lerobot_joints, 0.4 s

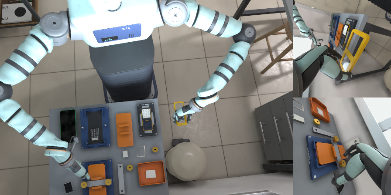R joints 91 67 -103 91 75 -26 34, 613 -259 84, 15 -9 -99, 84 53 8, 33, tips 13 8 92, 13 71 93, 5 37 62. L joints 45 76 -52 115 102 -40 -56, 473 215 74, 49 -4 -87, 7 100 0, 28, tips 13 -12 104, 13 -68 105, 5 -38 52. Torso joints 232. Camera 621 18 1179, -25 5 -97, 18 98 0
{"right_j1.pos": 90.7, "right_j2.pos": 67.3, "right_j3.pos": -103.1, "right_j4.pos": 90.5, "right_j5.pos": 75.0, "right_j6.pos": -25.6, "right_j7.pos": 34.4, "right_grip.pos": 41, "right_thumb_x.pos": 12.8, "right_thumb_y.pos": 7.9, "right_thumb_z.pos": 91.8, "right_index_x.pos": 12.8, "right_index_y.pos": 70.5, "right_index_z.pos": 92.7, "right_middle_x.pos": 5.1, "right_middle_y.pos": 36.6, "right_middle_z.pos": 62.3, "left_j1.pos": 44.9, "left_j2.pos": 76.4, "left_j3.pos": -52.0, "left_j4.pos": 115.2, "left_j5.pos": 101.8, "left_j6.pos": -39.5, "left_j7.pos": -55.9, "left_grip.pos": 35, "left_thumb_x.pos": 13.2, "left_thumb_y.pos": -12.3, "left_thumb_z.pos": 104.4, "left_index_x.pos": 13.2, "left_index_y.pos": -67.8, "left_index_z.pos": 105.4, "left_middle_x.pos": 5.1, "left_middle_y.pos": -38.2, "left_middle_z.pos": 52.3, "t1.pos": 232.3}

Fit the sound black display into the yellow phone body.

{"right_j1.pos": 84.3, "right_j2.pos": 61.0, "right_j3.pos": -101.5, "right_j4.pos": 66.1, "right_j5.pos": 104.2, "right_j6.pos": -25.8, "right_j7.pos": 14.5, "right_grip.pos": 41, "right_thumb_x.pos": 13.2, "right_thumb_y.pos": 7.4, "right_thumb_z.pos": 92.3, "right_index_x.pos": 12.8, "right_index_y.pos": 70.7, "right_index_z.pos": 92.7, "right_middle_x.pos": 5.1, "right_middle_y.pos": 36.5, "right_middle_z.pos": 62.1, "left_j1.pos": 44.9, "left_j2.pos": 76.4, "left_j3.pos": -52.0, "left_j4.pos": 115.2, "left_j5.pos": 101.9, "left_j6.pos": -39.5, "left_j7.pos": -55.9, "left_grip.pos": 17, "left_thumb_x.pos": 14.3, "left_thumb_y.pos": -34.3, "left_thumb_z.pos": 99.4, "left_index_x.pos": 15.1, "left_index_y.pos": -45.4, "left_index_z.pos": 101.1, "left_middle_x.pos": 5.1, "left_middle_y.pos": -38.0, "left_middle_z.pos": 51.7, "t1.pos": 232.3}
